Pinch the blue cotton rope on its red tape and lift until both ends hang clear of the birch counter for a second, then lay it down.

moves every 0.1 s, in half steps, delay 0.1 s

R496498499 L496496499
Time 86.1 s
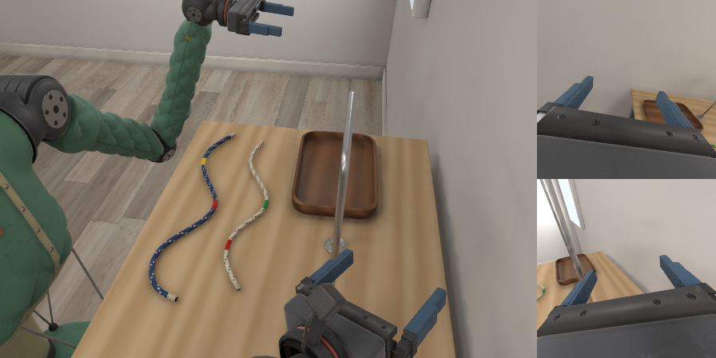C540 R533607332569507572572478434110e404597205 L508598509596508473473502404110e404707541

R487498493500502502500
R472500484497506506500 L498496498
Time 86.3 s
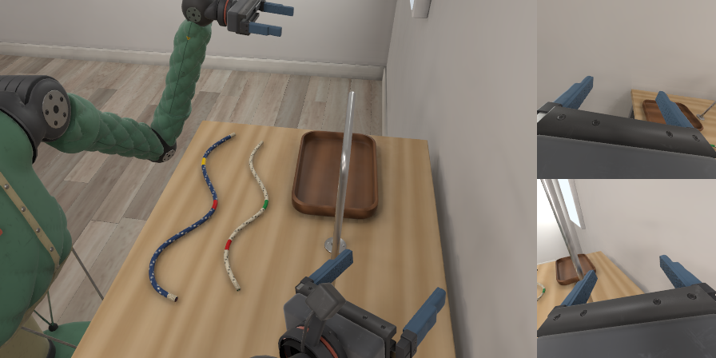C540 R532607331570508571571479433110e403596205 L508598509596508473473502404110e404707541

R451502480494510511500
R428502484491512515500
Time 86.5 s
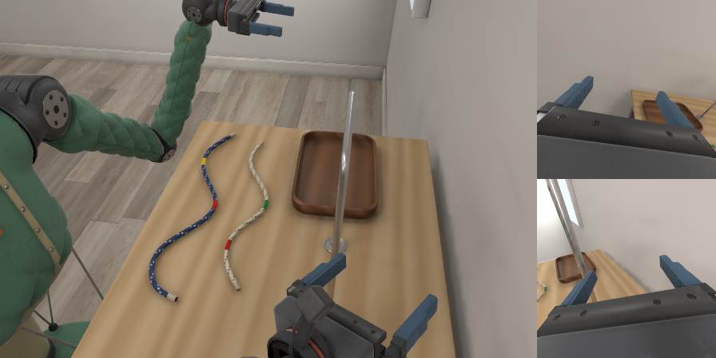C540 R525607329572513568569480431110e398593203 L508598509596508473473502404110e405707541

R410504501486514518500
R402508520484514519500e459434502
